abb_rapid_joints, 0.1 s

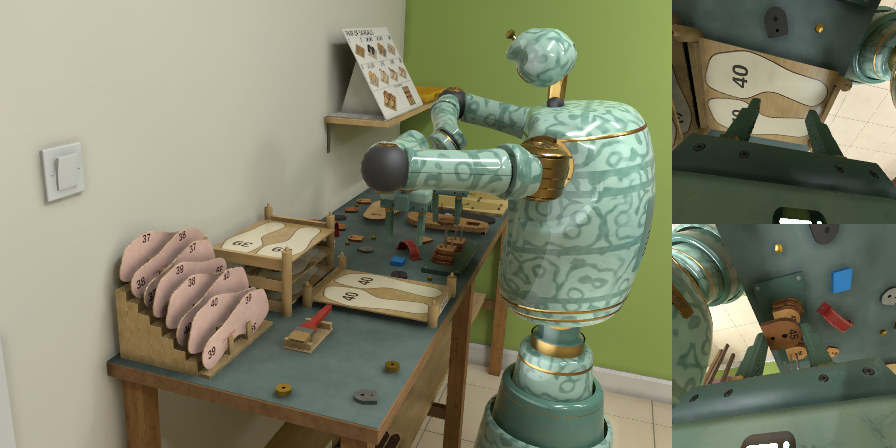R joints 107 16 -100 125 132 -107 51, 308 -57 145, -1 -17 -99, 100 1 -1, 46. L joints 102 41 -96 129 124 -104 31, 360 138 141, 0 0 -100, -100 0 0, 62. Torso joints 334. Base. Camera -67 1599 645, 36 -88 -30, -92 -39 2
T_ROB_R: MoveAbsJ [107.3,16.1,-99.6,125.1,131.7,-106.7,50.7], vmax, fine, tool0;
T_ROB_R: g_MoveTo 45.8;
T_ROB_L: MoveAbsJ [101.5,40.6,-95.5,128.6,123.6,-103.9,30.5], vmax, fine, tool0;
T_ROB_L: g_MoveTo 61.6;
Set_torso [333.7];
Set_base [0.0,0.0,0.0];

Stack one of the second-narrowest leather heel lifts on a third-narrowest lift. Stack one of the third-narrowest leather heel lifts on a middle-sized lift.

T_ROB_R: MoveAbsJ [106.5,18.9,-100.0,127.9,128.5,-106.2,50.9], vmax, fine, tool0;
T_ROB_R: g_MoveTo 35.8;
Set_base [0.0,-0.2,0.0];
